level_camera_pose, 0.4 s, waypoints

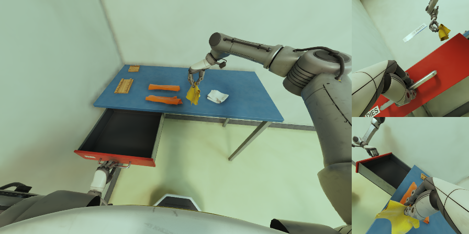R 111 413 594, -2 100 0, -100 -2 10, 0, tips 17 41 135, 25 54 136, 6 54 136, -12 52 131. L -347 696 220, 9 62 78, -6 78 -62, 0, tips 17 -42 133, 25 -56 136, 7 -49 132, -11 -56 131. Base. Head 6 50. Camera 738, 0 77 64, 100 0 0
R528603398498600500400498510000t500500500i500500500m500500500r500500500 L413674305509562578494578438000t500500500i500500500m500500500r500500500 B500500500 E500500

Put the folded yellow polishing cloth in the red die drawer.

Rt502521493i497488495m500493497 L413674305509562578494578438028t497518502i500484500m500477503r500483501
